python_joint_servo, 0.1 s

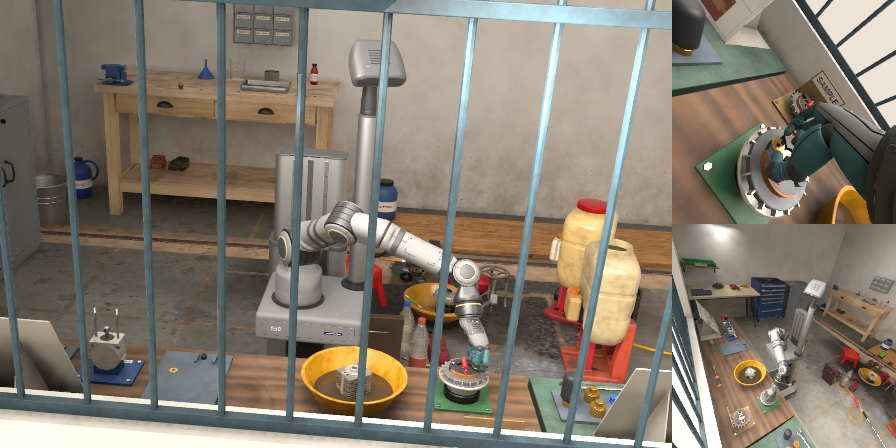R joints -30 52 48 73 -77 59 81, 416 465 885, 0 0 -100, 97 26 0, 16, tips 14 19 91, 14 60 92, 5 37 62. Torso joints 484. Base. Camera 1966 224 1796, -93 -6 -35, -9 99 5
arm.servo_j([-0.523, 0.906, 0.837, 1.274, -1.343, 1.031, 1.411])
arm.gripper.move(0.016)
arm.move_thumb(0.014, 0.019, 0.091)
arm.move_index(0.014, 0.060, 0.092)
arm.move_middle(0.005, 0.037, 0.062)
torso.move(0.484)
base.move(0.000, 0.000, 0.000)

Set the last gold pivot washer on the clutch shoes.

arm.servo_j([-0.506, 0.872, 0.858, 1.263, -1.308, 1.057, 1.368])
arm.gripper.move(0.017)
